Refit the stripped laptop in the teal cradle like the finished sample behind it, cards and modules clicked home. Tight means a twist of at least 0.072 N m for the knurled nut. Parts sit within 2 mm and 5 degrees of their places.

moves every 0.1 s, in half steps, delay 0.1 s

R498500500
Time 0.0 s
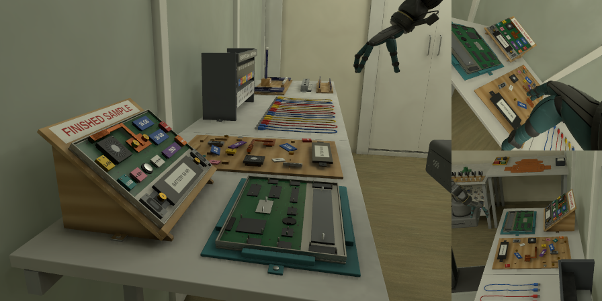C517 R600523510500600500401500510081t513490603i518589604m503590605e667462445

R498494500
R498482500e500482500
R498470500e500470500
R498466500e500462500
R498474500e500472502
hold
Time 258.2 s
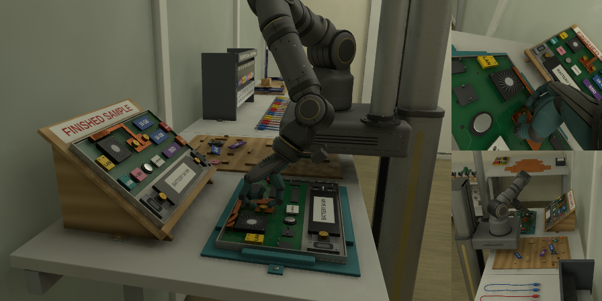C517 R517584425503600497400503495010t514523590i515555591m506537562e524480482

R500500500502468504500
R500500500502458504500
R502502500503454506500
R502502500502458504500
R502502502502468504500
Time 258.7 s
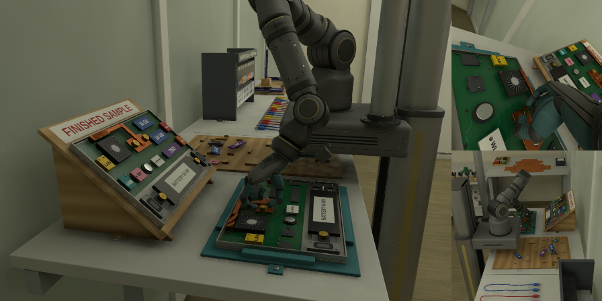C517 R517585425501600499404501471010t514523590i515555591m506537562e524478484

R500500502502480502500
hold
hold
R500498500500498500500
hold
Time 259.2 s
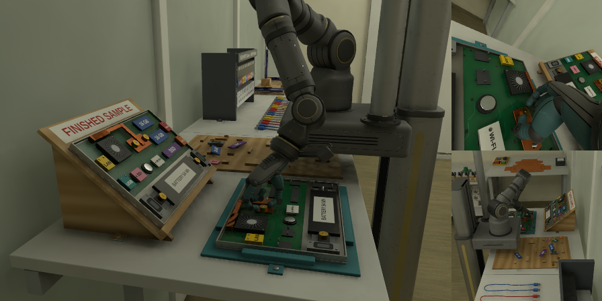C517 R517585425500600500407500463010t514523590i515555591m506537562e524477485

hold
Rt501501500i500499500
Rt500505500i500496500
hold
Ri500496500
Rt500497500i500496501
Rt501506497i501493497
Rt502516491i503486490m500500498
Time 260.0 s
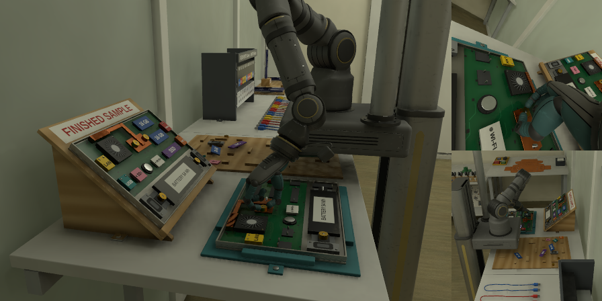C517 R517585425500600500407500462005t514526590i515550592m506537562e524477485

Rt503524484i505480483m500500497
Ri505479483
Rt504526482i506477480m500500497
Rt504525482i506477480
Rt504524482i506478481m500500497
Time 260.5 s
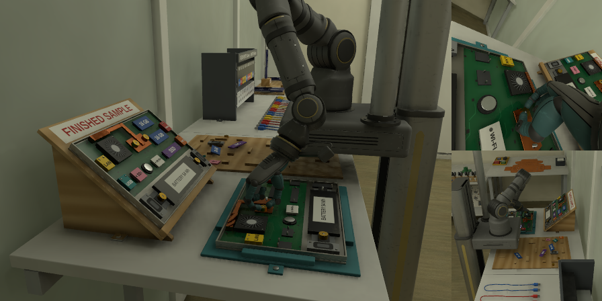C517 R517585425500600500407500463004t514528590i515551592m506537557e524477485

Rt503521485i505480484
Rt503518488i504483487m500500498
Rt502514492i503486491m500500498
Rt501509495i502490494m500500498
Rt501506496i502493495m500500498
Ri501493496m500500498
R500498502500512500500t501507496m500501498
R500498502500526500500t500510495i501491494m500501499
R500498502500540500500t501511495i502490494
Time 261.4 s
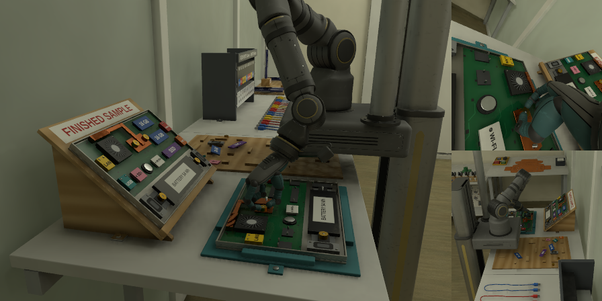C517 R517585425500600500406500465005t514527590i515550591m506538552e524478484

R500498502498548500500t502513494i503488493
R500498502498550500500t503514493i503487493
R500498502500552500500
R500498502500552500500t504515493i503486493
R500498502500552500500t505518490i503484490m500500501
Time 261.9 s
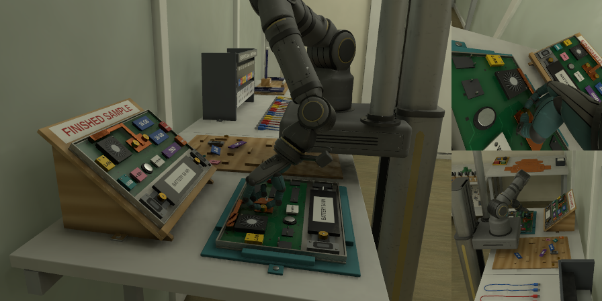C517 R517585425500600500400500495005t511527590i515550591m506538552e525481480

R500498504500544500500t507520488i504482488
R500500504500534500500t508522487i504482487
R500500504500524500500t508522486i504481486
R500500504500520500500t508523485i504480485
R500500504500518500500t509522486i504481486
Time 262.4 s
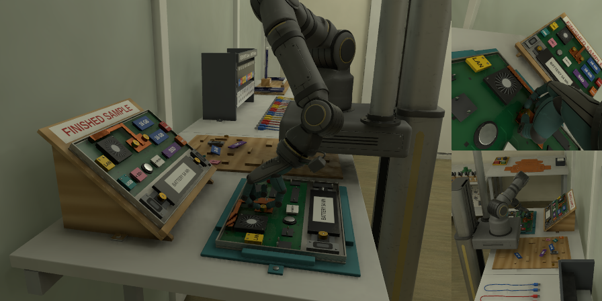C517 R517585425500600499402500520004t510527590i516550592m506538553e526484477

R500498502500498500500i504481487
hold
hold
hold
hold
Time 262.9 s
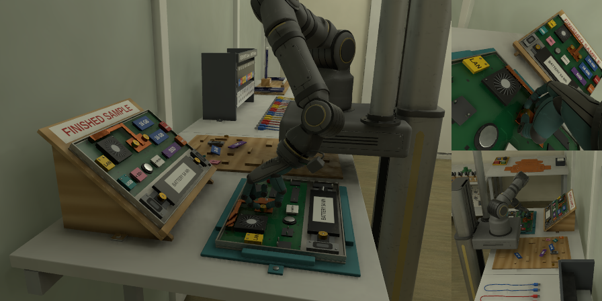C517 R517585425500600500402500520004t510527590i516550592m506538553e526484477

Rt507518489i503484489
Rt503507497i501493497
Rt500499500i500501500
hold
Rt500497500i500502500
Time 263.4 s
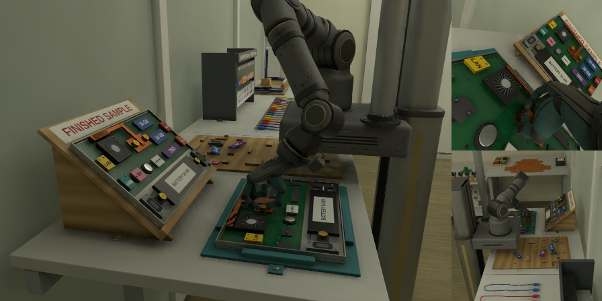C517 R517584425500600500402500520005t510527590i516550592m506538553e526484477

Rt500497500i500503500
Rt500495500i499506500m500500501
Rt501491501i498510499m500499504
Rt502493500m500498506
Rt503496500m500499506
